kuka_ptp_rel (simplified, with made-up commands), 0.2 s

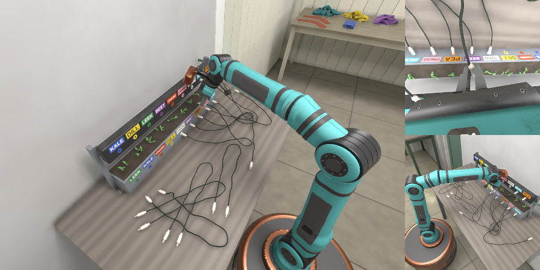R joints 7 3 89 14 72 -41, 747 -37 212, 30 19 -93, -53 85 1, 11. Camera 128 497 833, 53 -45 -72, -66 -75 -2

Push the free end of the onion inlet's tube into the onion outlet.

PTP_REL {A1 1.34, A2 2.78, A3 -5.06, A4 -1.54, A5 1.24, A6 4.37}
GRIP(0.4)
